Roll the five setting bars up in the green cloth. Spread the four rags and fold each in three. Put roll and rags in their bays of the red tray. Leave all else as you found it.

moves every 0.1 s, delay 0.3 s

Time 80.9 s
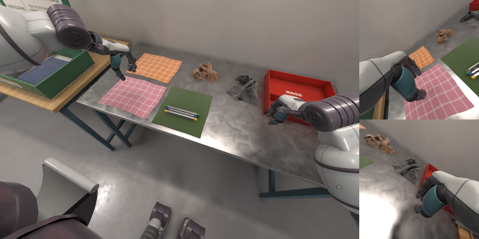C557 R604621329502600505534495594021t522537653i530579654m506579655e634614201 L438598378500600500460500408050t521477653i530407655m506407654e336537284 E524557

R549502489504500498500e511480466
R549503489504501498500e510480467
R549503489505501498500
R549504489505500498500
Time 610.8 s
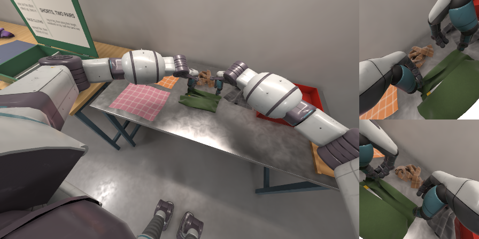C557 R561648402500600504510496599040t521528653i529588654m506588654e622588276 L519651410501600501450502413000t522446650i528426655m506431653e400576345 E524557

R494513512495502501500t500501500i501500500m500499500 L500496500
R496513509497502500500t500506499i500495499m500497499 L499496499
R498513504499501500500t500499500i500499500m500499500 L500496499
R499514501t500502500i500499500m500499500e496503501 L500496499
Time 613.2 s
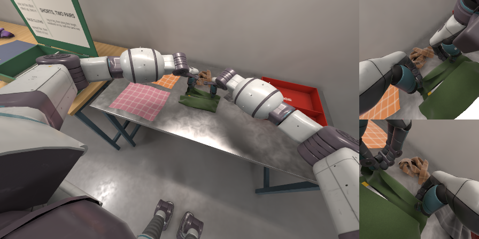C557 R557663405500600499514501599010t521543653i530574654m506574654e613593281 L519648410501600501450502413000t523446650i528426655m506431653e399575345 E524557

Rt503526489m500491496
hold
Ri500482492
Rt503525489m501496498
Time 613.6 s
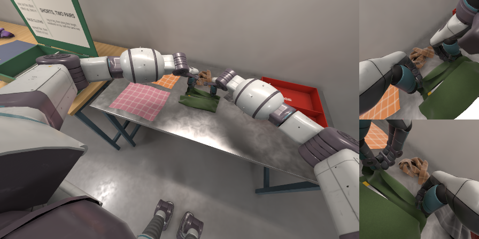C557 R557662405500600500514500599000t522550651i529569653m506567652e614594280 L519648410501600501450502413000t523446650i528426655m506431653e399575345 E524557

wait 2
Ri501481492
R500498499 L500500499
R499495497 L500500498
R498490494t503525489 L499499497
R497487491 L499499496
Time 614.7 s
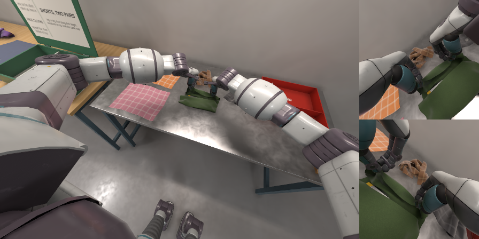C557 R556658402500600501514500599000t522551651i531569654m506565651e616593278 L519648408501600501450502413000t523446650i528426655m506431653e398575344 E524557

R498493496
hold
hold
Ri500480492
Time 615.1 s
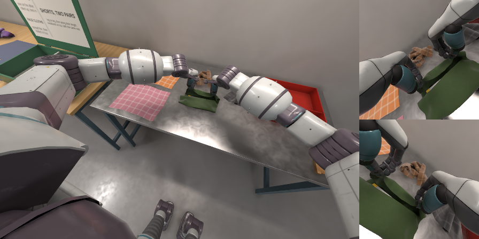C557 R555653399500600501514500599000t522551651i531569654m506564651e619591277 L518648407501600501450502413000t523446650i528426655m506431653e397575344 E524557

hold
Ri499480492
Rt503526489
Rm500495498
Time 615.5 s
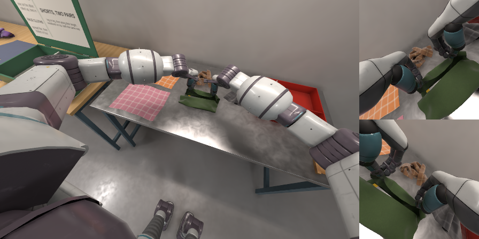C557 R555653398500600500514500599000t522551651i531569654m506564651e619591277 L518648407501600501450502413000t523446650i528426655m506431653e397575344 E524557

hold
Rt504526488i499479491
Rm501494498
hold
hold
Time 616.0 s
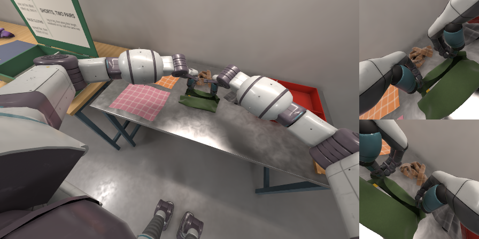C557 R555653399500600500514500599000t522552651i530570654m505564651e619591277 L518648407501600501450502413000t523446650i528426655m506431653e397575344 E524557

Rt503527488
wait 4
Ri497478491
hold
hold
Rm500494497
Rt505528487
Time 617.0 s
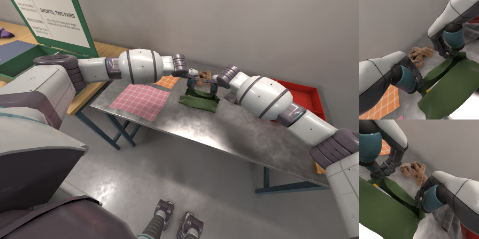C557 R555653399500600500514500599000t521552652i529569655m506564652e619591277 L518648407501600501450502413000t523446650i528426655m506431653e397575344 E524557

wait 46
R499500497 L499501497
R498499495499500500500 L497501495499500501500
R496499492498500500500 L496502493498500502500
R496499491497500500500 L496501492497500502500
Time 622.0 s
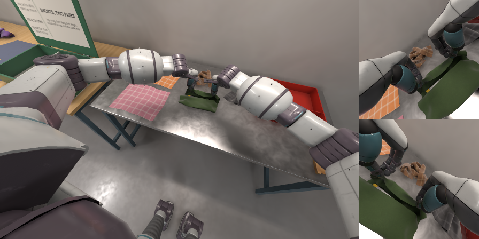C557 R555653399500600500514500599000t520552652i526570655m505563652e619591277 L518648407501600501450502413000t523446650i528426655m506431653e397575344 E524557

R496500489497500500500 L496503490497500502500
R496500488497500501500 L495503490497500502500
R495499489497500501500 L495503490496500502500
R495500490497500500500e502497500 L496503491
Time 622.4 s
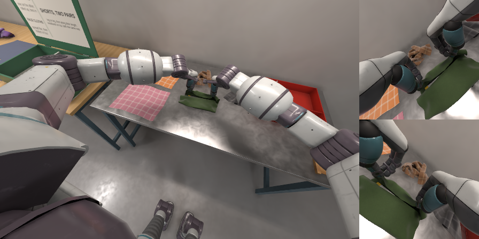C557 R554652395500600498514502599000t520552652i526570655m505563652e620591277 L517649404499600499450499413000t523446650i528426655m506431653e396575344 E524557

R495500490497500500500e502496501 L497503491497500501500
R496502490497500500500 L496504491497500502500
R496503491497500501500 L496505491497500502500
R496504491496500501500 L496506491497500502500
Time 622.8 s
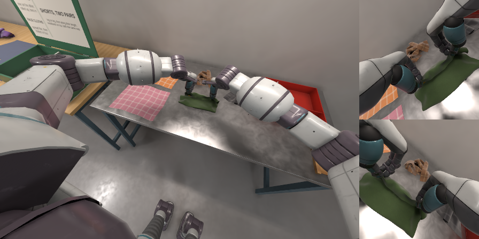C557 R552652391499600494514506599000t520552652i526570655m505563652e620591276 L515650400497600495451494413000t523446650i528426655m506431653e395575343 E524557

R496505491 L497506492497500502500e499497500
R496505492497500500500 L497505493
R497506494 L498505495498500501500
R498506496498500500500 L498507496
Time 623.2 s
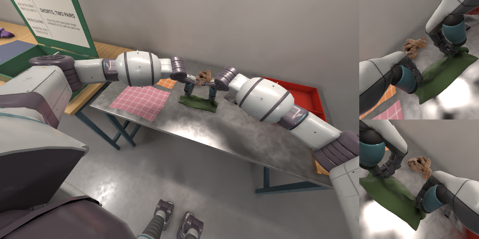C557 R550653386498599490514511599000t520552652i526570655m505563652e621591275 L513652396494599491451489414000t523446650i528426655m506431653e394575343 E524557

R499506498 L499506498
R500505500 L500506499
R500505500 L500506500
R500505500 L500506500
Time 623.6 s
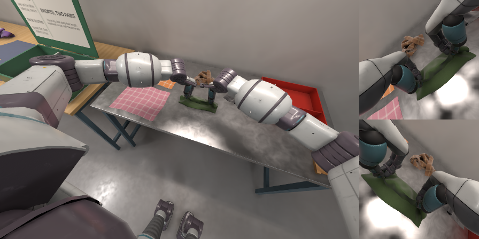C557 R549656384498599487514513598000t520552652i526570655m505563652e620592275 L512655394493599488451486414000t523446650i528426655m506431653e395575343 E524557

R500504500 L500505500
R500503500 L500504500
R500501500
hold
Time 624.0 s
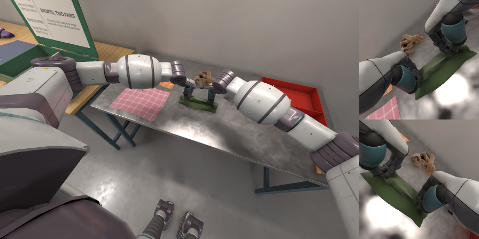C557 R549658384498599486514514598000t520551652i526570655m505563652e620593275 L512657393493599488451486414000t523446650i528426655m506431653e395576342 E524557

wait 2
R500500499t505528488m501494498 L500499499m500507497
R500500497t504520492i503482493m501497499 L499499498t502485494i501517494m500505498
R500499496t502504498i503494497m501505501 L498499497t500501500i502507498m500499500
R500499496t501496501i503499499m500506502 L498499497t499510503i502502500m500497501
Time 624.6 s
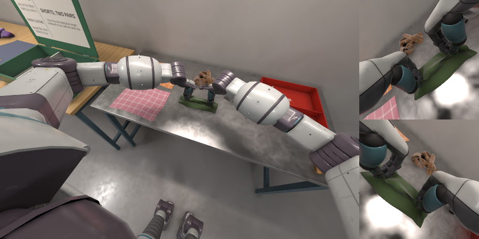C557 R549659384498599486514514598000t520551652i526570655m505563652e620593275 L512658393493599488451486414000t523446650i528426655m506431653e395576342 E524557

R499498497t500491501i501503499m500510502 L498498497t498516503i501497500m500493501
R499499496t499492502i501502500m500507502 L498499497t498512502i500498500m500496501
R499499496t500491501i501506501m500506501 L498499497t499509500i500495500m500495500
R500499497t500497500i500502500m500502500 L498499497t500501500i500499500m501500500
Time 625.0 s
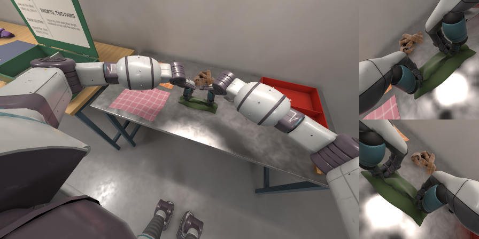C557 R549658382498599486514514598000t522551652i529570654m506567653e620593274 L512658392493599488451486414000t523449651i530428654m506429654e394576342 E524557

R499499497t500496500i500504500m500504500 L498499497t500503500i500496500m500497500
R499499497t500494500i500506500m500506500 L498499497t500505500i500494500m500494500
R499499496t500492500i500509500m500508500 L499499496t500506500i500493500m500493500
R499499496 L499499496
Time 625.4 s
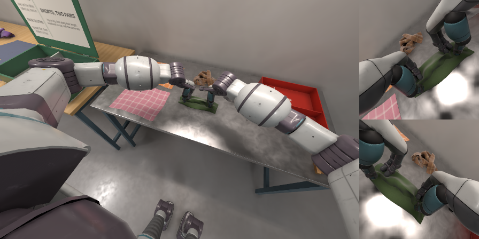C557 R548658381498599486514514598013t521541653i530575655m506574655e621594273 L511657391493599488451486414018t521461653i530424654m506423654e393576341 E524557

R499500495 L499500495
R498500494 L498500494
R498499494m500501500 L498499493
R498499493 L498499493
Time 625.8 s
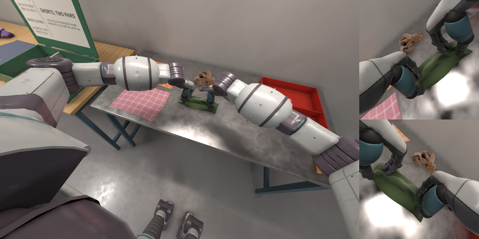C557 R548657379498599486514514598028t521534653i530582654m506582654e622594273 L510657390493599488451486414029t521466653i530417654m506417654e392576341 E524557

R498499493e505498498 L498499494
R498499494 L498499494e497496500
R499497495 L498497495
R499494495 L497495496
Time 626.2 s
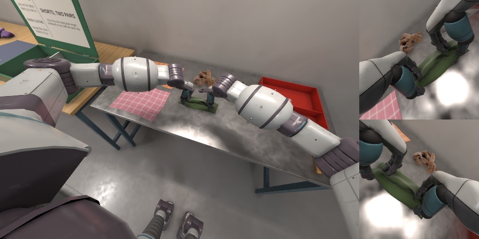C557 R547657377498599486514514598030t521533653i530584654m506583654e623594271 L510657387493599488451486414030t521467653i530417654m506417654e391576340 E524557

R499494494i500499500 L497495495
R499493494 L497492496
R500490495 L498489497
R501489495 L497489497
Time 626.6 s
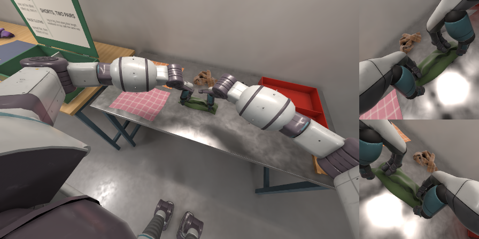C557 R547656374498599486514514598030t521533653i530584654m506584654e624593271 L509656385493599488451486414030t521467653i530417654m506417654e389574340 E524557

R501487496 L497488497
R501486496 L497486497
R501483496 L497483498
R503480496 L496480499
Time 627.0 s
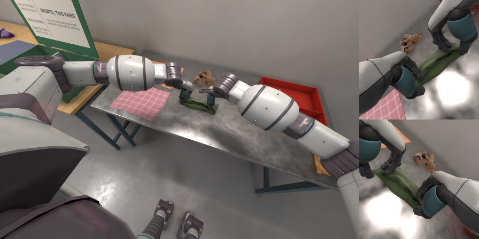C557 R546653372498599486514514598030t521533653i530584654m506584654e625592270 L508652383493599488451486414030t521467653i530417654m506417654e387573339 E524557

R503476496e508487500 L496476499
R504475496e508486501 L495474500
R504477497e507488501 L495477501
R502483498 L497483500
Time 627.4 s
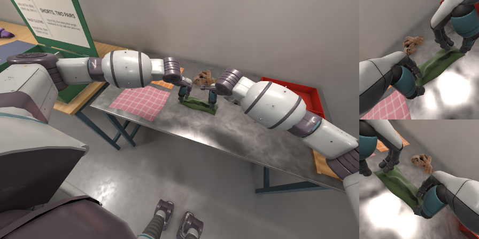C557 R547645370498599486514514598030t521533653i530583654m506583654e627590269 L506645382493599488451486414030t521467653i530417654m506417654e385570339 E524557

R501491499 L499491500
hold
hold
L500500500
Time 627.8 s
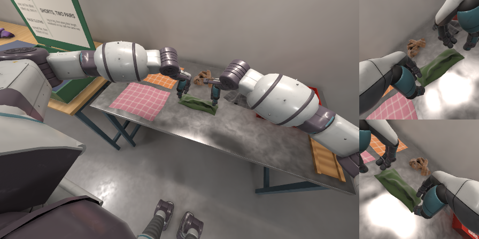C557 R549636369498599487514514598030t521533653i530583654m506583654e630585270 L504635382493599488451486414030t521467653i530417654m506417654e382566338 E524557

R501499500t500498500i500502500m500502500 L501499500t500502500i500499500m500499500
R506498500501500500500t500496500i500504500m500504500 L506499501501501500500t500504500i500496500m500496500
R512498501 L513499502501502499500e509499506
R519498501502501500500 L520498502501502499500
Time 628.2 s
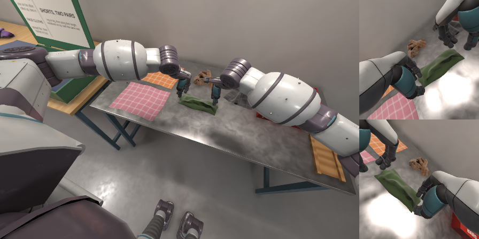C557 R549635369498599486514514598030t521533653i530583654m506583654e630584269 L504634382493599488451486414030t521467653i530417654m506417654e382566338 E524557

R524498502502502500500 L524498503502502499500
R527498501503502500500 L528498503502503499500
R529496502503502500500 L530497504503504498500
R531496502503502499500e514493484 L532496505503504498500
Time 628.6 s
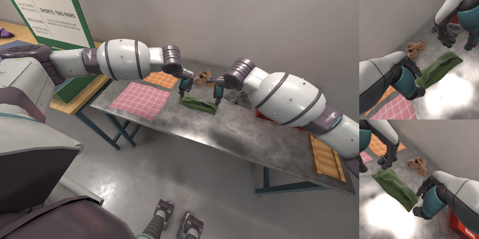C557 R553634369498599488514512598037t521529653i530587654m506587654e633584267 L509634383494599489449487415037t521470653i530413654m506413654e386566341 E524557

R532497502503502499500e514492484 L533497504503504498500
R532497502 L534497505502504498500
R532498503503502500500 L534498505502504498500
R531498504 L534498506502503498500e528503510
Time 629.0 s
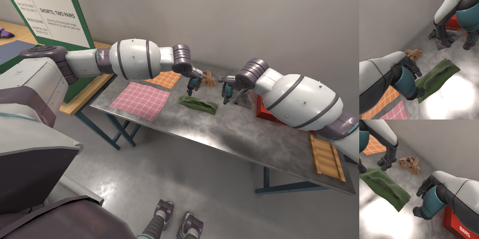C557 R563633370498600491517509598038t521529653i530587654m506587654e638582261 L519633384495600492445491417038t521471653i530413654m506413654e395569345 E524557

R530499503502502499500 L533500506502503499500e528502510
R529500503502502499500 L532501507502503499500e528503509
R528504504502502500500 L533503507502503498500e528506507
R529506505502502500500 L535505508502503498500e530507506
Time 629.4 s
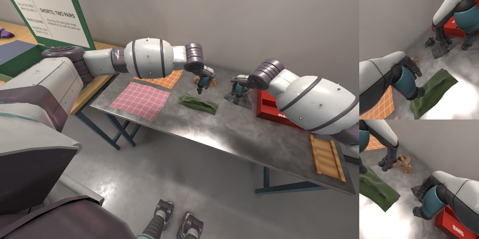C557 R578632372499600495519505598038t521529653i530587654m506587654e643580254 L535632387497600496440495420038t521471653i530413654m506413654e407571349 E524557

R530508506502502499500 L537508509502503499500e533507506
R531512506 L537511510502503499500e534508505
R530513506502502500500 L537512511502503498500e534509503
R529512506 L536513511e533508502
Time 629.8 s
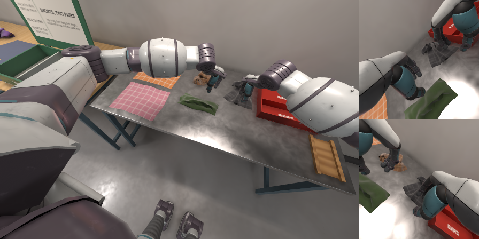C557 R591633374499600498522502597038t521529653i530587654m506587654e646579249 L550633390499600498437498423038t521471653i530413654m506413654e419573353 E524557

R527513505501502500500 L534513509501502499500
R524511505501502499500 L530512508501503499500
R521509505502502499500 L527510508
R517508504 L520509506502501499500
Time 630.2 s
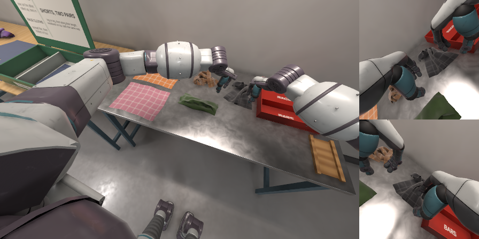C557 R603638376500600500525500597038t521529653i530587654m506587654e647580245 L565638395500600500434500425038t521471653i530413654m506413654e434576355 E524557

R512507503 L515506504502501499500
R506503501 L507503502501501499500
hold
R499500500 L500500500
